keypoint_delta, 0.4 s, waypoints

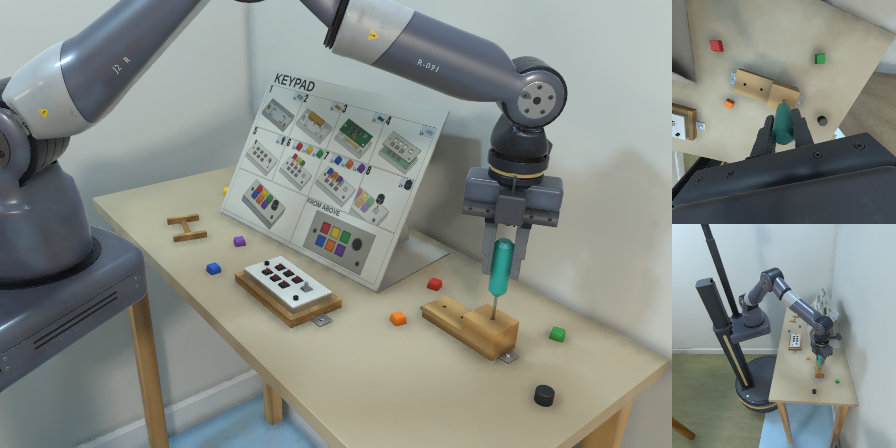R 217 381 684, -1 100 0, 95 1 -30, 24. Camera 1308, 1 43 90, 100 -1 0

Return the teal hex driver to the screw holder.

R500509500522501494478500508
